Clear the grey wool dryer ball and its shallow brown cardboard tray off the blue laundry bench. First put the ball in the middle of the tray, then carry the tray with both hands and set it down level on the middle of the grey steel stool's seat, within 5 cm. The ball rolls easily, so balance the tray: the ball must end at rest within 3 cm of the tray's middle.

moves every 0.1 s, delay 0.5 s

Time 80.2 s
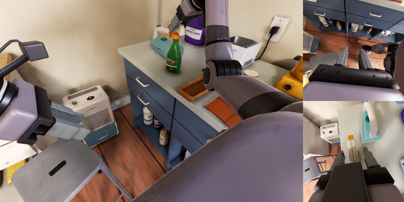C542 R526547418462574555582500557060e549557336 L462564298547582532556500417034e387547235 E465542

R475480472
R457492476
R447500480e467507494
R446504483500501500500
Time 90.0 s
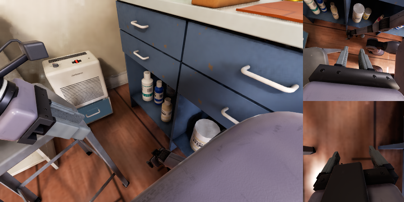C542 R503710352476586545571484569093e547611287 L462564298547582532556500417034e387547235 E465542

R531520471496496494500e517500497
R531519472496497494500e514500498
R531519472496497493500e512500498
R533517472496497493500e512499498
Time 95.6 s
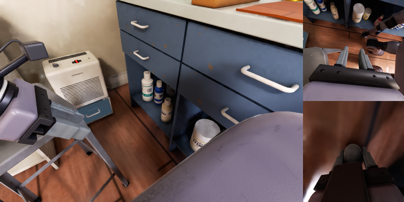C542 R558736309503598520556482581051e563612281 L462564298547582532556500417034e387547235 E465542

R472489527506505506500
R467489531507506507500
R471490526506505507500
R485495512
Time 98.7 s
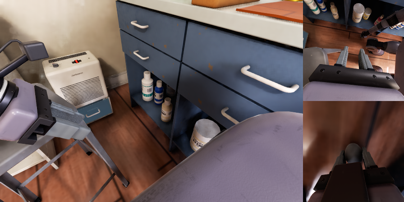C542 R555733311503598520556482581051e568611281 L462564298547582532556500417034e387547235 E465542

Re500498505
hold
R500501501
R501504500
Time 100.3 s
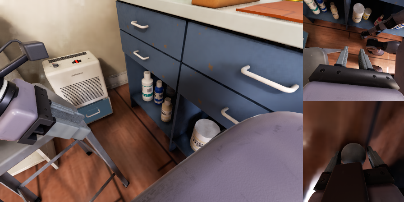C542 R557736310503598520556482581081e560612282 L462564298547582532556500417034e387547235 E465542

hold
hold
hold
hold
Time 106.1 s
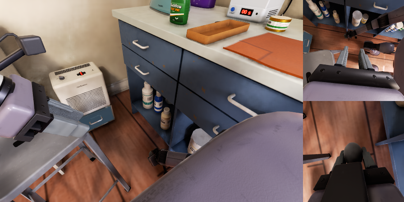C542 R501709352475586545584496555051e551609294 L462562298547582532556500417034e387546235 E465542

R500481500e498480500 L500481500e500481500
R500481500e499480500 L500481500e500481500
R500479500e502480500 L500479500e500480500
R500479500e502480500 L500479500e500479500
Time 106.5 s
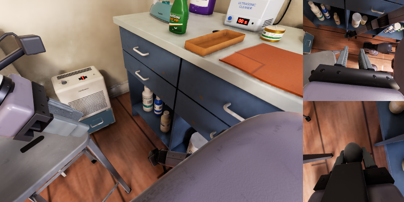C542 R501709352475586545584496555051e550610294 L462562298547582532556500417034e387547235 E465542

R500480500e500480500 L500480500e500480500
R500481500e498480500 L500482500e500481500
R500480500e499479500 L500480500e500480500
R500479500e500480500 L500479500e500479500
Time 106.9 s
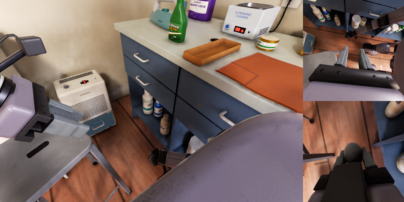C542 R501709352475586545584496555051e550609294 L462563298547582532556500417034e387546235 E465542

R500479500e501480500 L500479500e500479500
R500480500e501480500 L500479500e500479500
R500482500e498480500 L500481500e500481500
R500481500e499480500 L500481500e500481500
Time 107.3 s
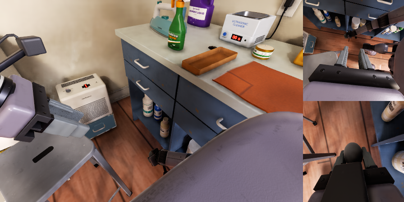C542 R501709352475586545584496555051e550609294 L462563298547582532556500417034e387546235 E465542

R500479500e501480499 L500480500e500480500
R500480500e500480500 L500480500e500480500
R500481500e499480500 L500481500e500481500
R500480500e499480500 L500481500e500481500
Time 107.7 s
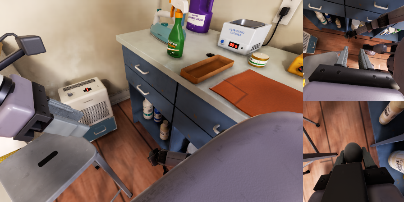C542 R501709352475586545584496555051e550609294 L462562298547582532557500418034e387546235 E465542

R500481500e498479500 L500481500e500480500
R500483500e495479500 L500483500e500481499
R500486500e491480500 L500487500e499484499
R500491500e494487500 L500491500e500490499
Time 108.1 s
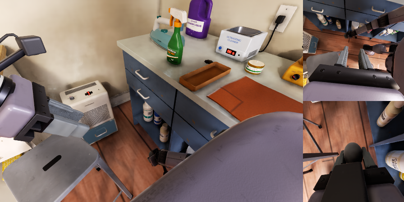C542 R501709352475586545584496555051e550609294 L462563298547582532556500417034e387546235 E465542

R499495500e498494500 L500495500e500495500
Re501499500
hold
hold
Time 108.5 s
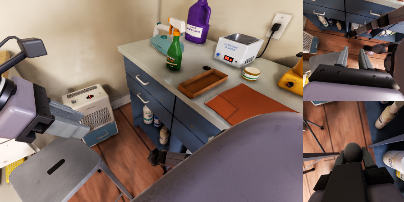C542 R501711352475586545584496555051e548609294 L462564298547582532557500417034e387547235 E465542

hold
R494494504500500501500
R487488508501499503500
R480481512503499504500
R474476514504499504500
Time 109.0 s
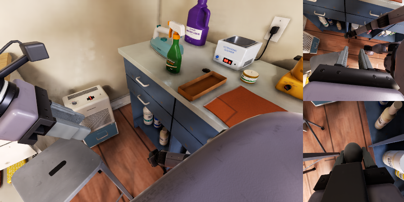C542 R501711352475586545584496555051e547609294 L462565298547582532557500417034e387547235 E465542

R466470518504498505500
R462466521505498506500
R460463522505498507500
R459463521505498507500
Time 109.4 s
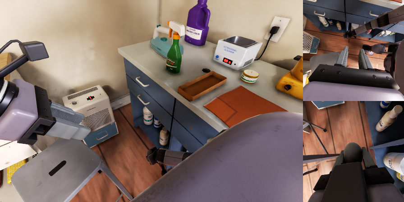C542 R496707354472584546583498555051e548608295 L462564298547582532557500417034e387547235 E465542

R459463521506498507500
R460462522506498507500
R462460522506498506500
R464458521506498506500
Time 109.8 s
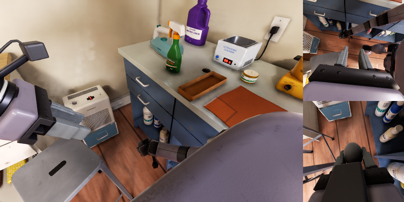C542 R480692363463578551582501557051e545606298 L462564298547582532556500417034e387547235 E465542

R468456520506498506500
R470455520506499506500
R472452520506499506500
R475450519507499506500
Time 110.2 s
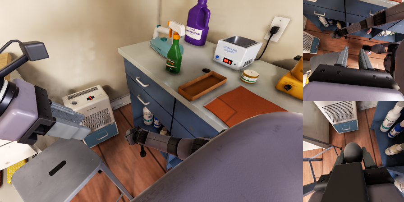C542 R463676373455569556580504560051e537602303 L462564298547582532556500417034e387547235 E465542

R480449518507499506500e498489512
R481447518507499506500e498488513
R482447518507499505500e496487512
R482447517507499505500e493487511
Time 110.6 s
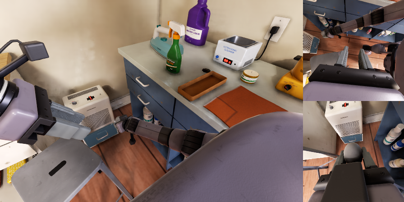C542 R450656381448559561578505562051e532598307 L462564298547582532556500417034e387547235 E465542

R483447516506500505500e493486511
R485446516506500505500
R489445514504500503500
R494445511502500501500
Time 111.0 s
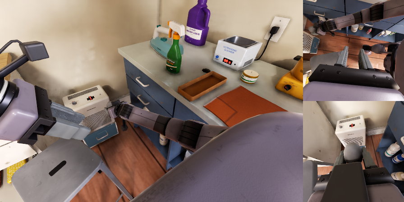C542 R441634389442548566577505564051e531593312 L462564298547582532556500417034e387547235 E465542

R500445508500501499500
R506446505497502497500
R513447501494503494500
R519449496492504492500
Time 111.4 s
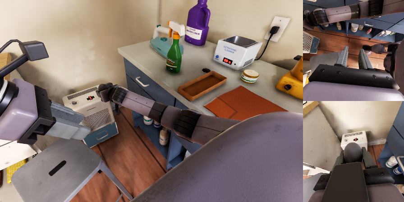C542 R435610396439539569576505564051e528586317 L462564298547582532557500417034e387547235 E465542

R526455492491504491500e508475516
R533458490489504491500
R541464487488504491500
R545472484489504491500
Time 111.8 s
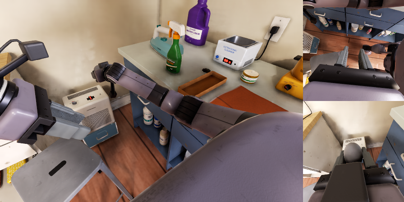C542 R437586398443544569578503562051e529577324 L462564298547582532556500417034e387547235 E465542

R550481482489504492500
R552489480490505493500
R547495482491504494500
R540497484492503495500
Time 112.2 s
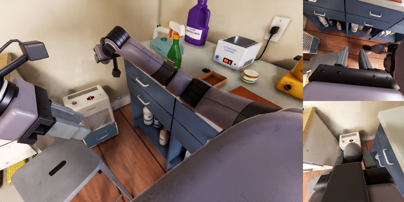C542 R451568394454561564582502557051e534568330 L462564298547582532556500417034e387547235 E465542

R530498488494503496500
R521499492496502497500
R511500496
hold
